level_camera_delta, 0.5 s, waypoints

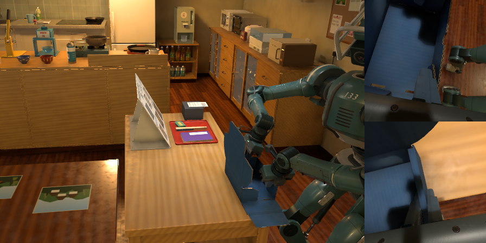R 278 731 1240, -34 94 -5, -16 0 99, 9. L 348 718 1078, -9 84 53, 99 0 17, 0. Base. Camera 847, 1 40 92, 100 -3 0

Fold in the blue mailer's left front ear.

R499500501500502500498 L480500450499500500500 B500500500
